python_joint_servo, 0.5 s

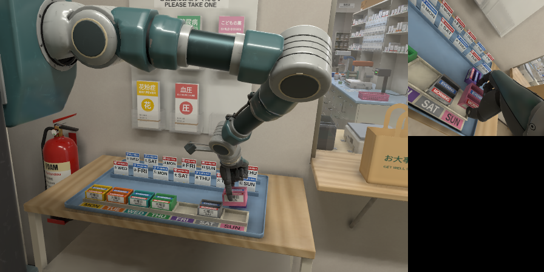R joints 5 87 -50 117 12 -37 73, 389 -383 101, 0 -14 -99, 100 -1 0, 34, tips 15 14 124, 15 81 125, 6 45 63, -10 43 56, -22 42 50. Torso joints 832. Base. Camera -476 -450 527, 94 17 -28, 19 -98 3
arm.servo_j([0.087, 1.513, -0.874, 2.038, 0.206, -0.652, 1.272])
arm.gripper.move(0.034)
arm.move_thumb(0.015, 0.014, 0.124)
arm.move_index(0.015, 0.081, 0.125)
arm.move_middle(0.006, 0.045, 0.063)
arm.move_ring(-0.010, 0.043, 0.056)
arm.move_little(-0.022, 0.042, 0.050)
torso.move(0.832)
base.move(0.000, 0.000, 0.000)

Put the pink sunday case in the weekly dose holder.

arm.servo_j([0.060, 1.452, -0.889, 1.973, 0.127, -0.640, 1.302])
arm.gripper.move(0.019)
arm.move_thumb(0.016, 0.032, 0.122)
arm.move_index(0.016, 0.063, 0.123)
